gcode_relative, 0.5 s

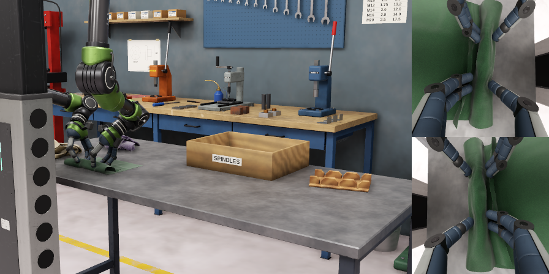R 186 -43 25, -19 42 -89, 98 0 -21, 22, tips 0 -20 146, 12 18 147, -12 20 146. L 191 57 28, -18 -42 -89, -98 1 19, 26, tips 0 22 145, 12 -21 146, -12 -21 146. Base. Camera -1076 -1496 458, 79 59 -17, 60 -80 0

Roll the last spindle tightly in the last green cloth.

T1 G91 G1 X0.0 Y0.0 Z0.0 A0.0 B0.0 C0.0 S20.1
T2 G91 G1 X-1.5 Y0.3 Z14.4 A-0.4 B-6.0 C-0.3 S29.0
